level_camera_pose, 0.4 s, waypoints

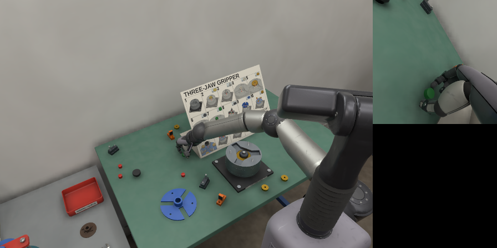R -57 858 821, 1 100 0, -71 0 70, 18, tips 13 18 104, 13 61 105, 5 37 63, -8 34 56. Base. Camera 1721, -3 64 77, 100 5 0
R486714455501600500429500570018t500500500i500500500m500500500r500500500 B500500500

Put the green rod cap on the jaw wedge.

R486715455500600500429500570012t500504500i500496500r500500499
